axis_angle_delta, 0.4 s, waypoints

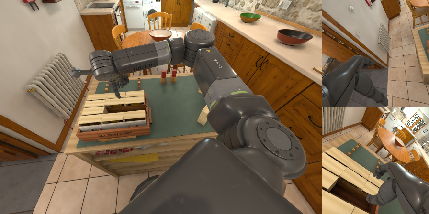R 506 -142 223, 2 0 -100, 87 -50 2, 55, tips 15 12 125, 23 81 126, 7 81 125, -10 40 65, -21 39 59. L 459 429 530, 0 -1 -100, -100 0 0, 96, tips 15 12 123, 21 -106 124, 4 -106 125, -13 -107 122, -28 -104 102. Base. Head -38 50. Camera 55 -46 602, 50 -39 -77, -61 -79 0

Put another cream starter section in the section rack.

right position: -7.5 -13.1 0.9; rotation: -0.01 0.09 1.00 4.5; gripper: 5.5; thumb: 0.0 0.0 0.0; index: 0.0 0.0 0.0; middle: 0.0 0.0 0.0; ring: 0.0 0.0 0.1; little: 0.0 0.0 -0.1
left position: 0.0 0.0 0.0
base: 0.0 0.0 0.0
head: -0.2 -0.1
